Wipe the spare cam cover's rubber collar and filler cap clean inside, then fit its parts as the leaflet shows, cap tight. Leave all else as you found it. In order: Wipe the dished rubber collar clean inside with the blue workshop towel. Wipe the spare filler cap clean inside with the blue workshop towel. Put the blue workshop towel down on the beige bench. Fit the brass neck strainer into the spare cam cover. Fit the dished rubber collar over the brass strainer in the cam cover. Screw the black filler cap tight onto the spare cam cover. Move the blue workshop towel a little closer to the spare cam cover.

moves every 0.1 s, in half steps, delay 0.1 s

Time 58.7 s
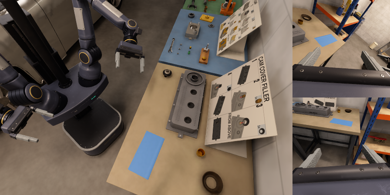C556 R391652314591538485489487401110e323578380 L480628375503529404411458485110e416578465

hold
R500494500e500496500 L498494500
R500482500e500484500 L498482500e500484500
R498468500e500468500 L500466500e500468500
R498454500e501460504 L500454500e498458500
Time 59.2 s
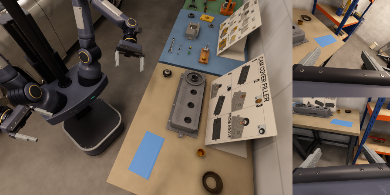C556 R391649314591538485489487401110e323577381 L480625375503529404411458485110e416577465

R498444500e501458512 L500444500e496456501
R500450500e499460506 L498450500e496458501
R500456500e500458502 L498456500e498458500
R500460500e500458498 L500460500e500458500
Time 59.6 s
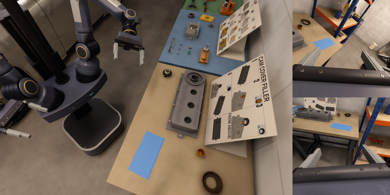C556 R391639314591538485489487401110e323569382 L480615375503529404411458485110e415568465

R498458500e500458498 L500458500e500458500
R498458500e500458498 L500458500e500458500
R500466500e500456490 L498464500e504458499
R500480500e500462484 L500480500e506466499
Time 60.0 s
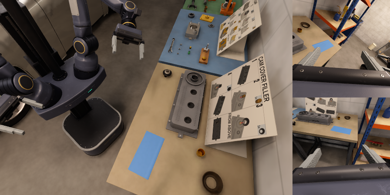C556 R391630314591538485489487401110e323560382 L480606375503529404411458485110e415559465

hold
hold
L498498500
hold
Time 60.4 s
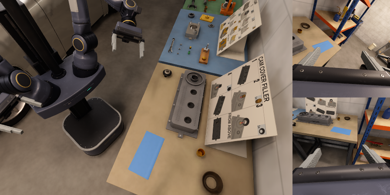C556 R391629314591538485489487401110e323555380 L480605375503529404411458484110e416554465

hold
B504500505
B514499517
B528499534
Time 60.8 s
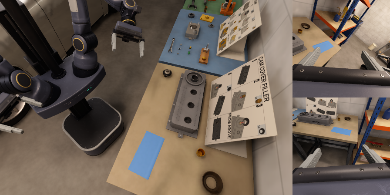C556 R393628314591538485490487401110e324555380 L481604376504529404411458484110e416555465

B540499549
B550499561
B555500567
B556500570
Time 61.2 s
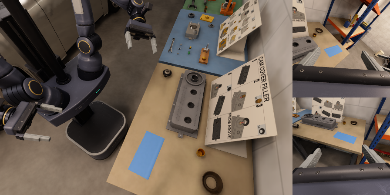C556 R421629307592538499505487401110e340555364 L498604381518529406414458470110e420555461

B554500568
B549500560
B540499548
B527499534
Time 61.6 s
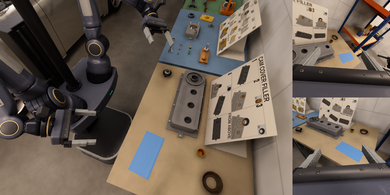C556 R456629305591539517523487404110e366555346 L519605393535529411421458455110e427555456

B513499517
hold
hold
hold
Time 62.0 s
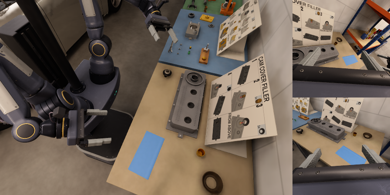C556 R464628306590538521528487405110e376555341 L522604396539529413423458451110e429555455

hold
hold
hold
R516488488490492502475
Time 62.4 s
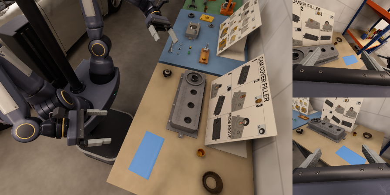C556 R464629306590538521528487405110e376555341 L523604396539529413423458451110e429555455

R533476474476482504460
R554468458465472506460
R568468451457466508460
R582486447455464509460
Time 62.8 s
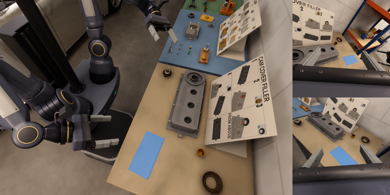C556 R473624300585546526542471414091e377554334 L523604396539529413423458451110e429555455

R588510448457466508460
R591532450461470507460
R591544451464474504460
R588554456468476504467
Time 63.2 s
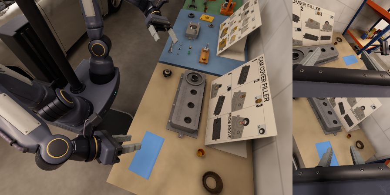C556 R491627289575559530563452439040e389553312 L523604396539529413423458451110e429555455

R586560457468476505500
R585564459468476505500
R583564460468478505500
R581564460468478505500
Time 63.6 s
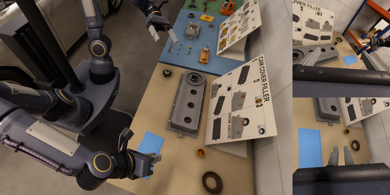C556 R510640280567569528574443464014e406560292 L523604396539529413423458451110e429555455

R583564460468478505500
R581564460470478505500
R580564458470478505500
R580564458470478505500
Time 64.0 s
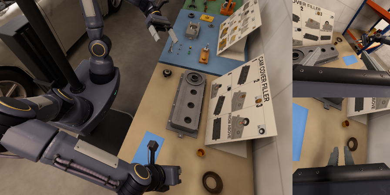C556 R529653271560577523580440490014e425570282 L523604396539529413423458451110e429555455

R581564460470480505500
R579564463472480505500
R575562468474482504500
R555554479482488504500
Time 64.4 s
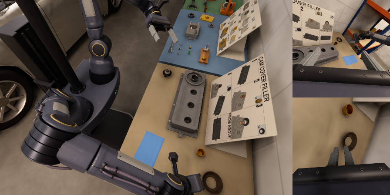C556 R546666263554582516581444514014e445584279 L523604396539529413423458451110e429555455

R535542494
R514524499
hold
hold
